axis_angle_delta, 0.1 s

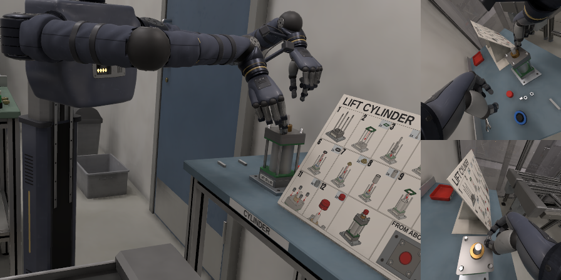R 602 112 167, 32 25 -91, 62 -79 0, 0, tips 15 37 124, 16 59 125, 6 44 72, -9 40 64, -21 39 57. L 544 330 216, 0 0 -100, -87 50 0, 12, tips 15 -28 124, 15 -66 126, 7 -43 74, -10 -40 66, -22 -39 59. Base. Camera 1055 -956 427, -51 82 -26, 84 54 9

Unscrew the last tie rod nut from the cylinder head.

right position: 0.0 0.1 0.1; rotation: -0.14 0.12 0.98 9.9; thumb: 0.2 1.6 -0.6; index: 0.3 -1.7 -0.6; middle: 0.0 0.0 -0.3; ring: 0.0 0.0 -0.3; little: 0.1 0.0 -0.2
left position: 0.0 0.0 0.0; thumb: 0.0 0.0 0.0; index: 0.0 0.1 0.0; middle: 0.0 0.0 0.0; ring: 0.0 0.0 0.0; little: 0.0 0.0 -0.1
base: 0.0 0.0 0.0
